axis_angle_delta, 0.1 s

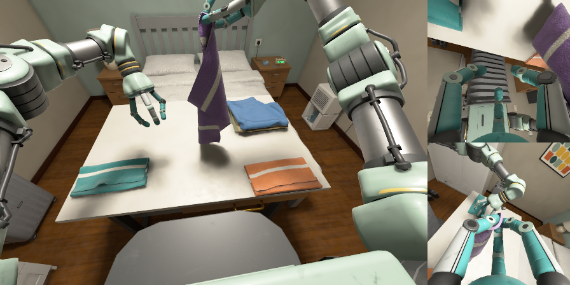R 593 -64 1345, -5 91 -40, 100 3 -4, 0, tips 0 -7 147, 0 8 144, -7 3 148. L 544 126 1083, -46 -28 -84, 75 -63 -20, 50, tips 0 33 146, 29 -17 146, -29 -16 146. Base. Head -8 48. Camera 106 -11 1432, 66 -9 -75, -14 -99 0

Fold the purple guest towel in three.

right position: 0.0 0.0 0.0; rotation: -0.45 0.29 0.85 0.1; gripper: 4.2; thumb: 0.0 3.0 -2.1; index: -2.5 -2.3 -2.8; middle: 3.7 -2.0 -3.5
left position: 0.3 0.1 1.3; rotation: -0.82 0.20 0.54 10.2; gripper: 5.0; thumb: 0.0 0.0 0.0; index: 0.0 0.0 0.0; middle: 0.0 0.0 0.0
base: 0.0 0.0 0.0
head: -0.1 0.0
